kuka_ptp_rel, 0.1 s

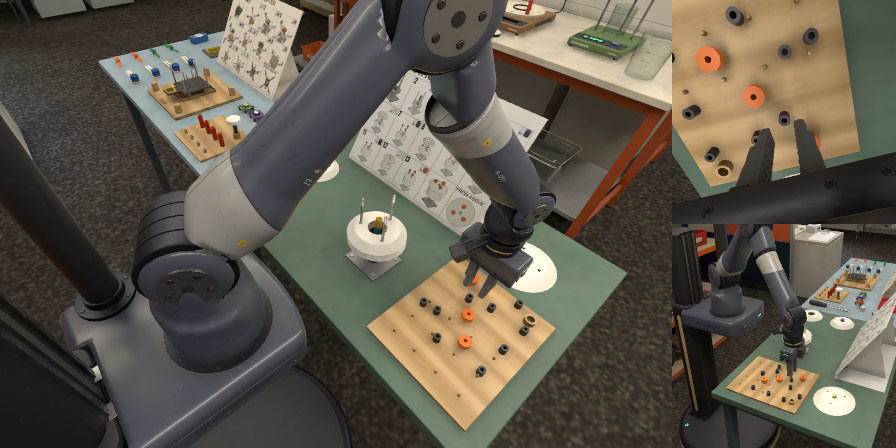R joints 25 51 87 0 42 -25, 481 -200 60, -1 0 -100, 1 100 0, 24. Torso joints 584. Base. Camera 11 -330 644, 45 52 -72, 77 -64 2

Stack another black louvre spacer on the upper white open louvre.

PTP_REL {A1 0.06, A2 0.51, A3 0.04, A4 0.00, A5 -0.54, A6 -0.05}
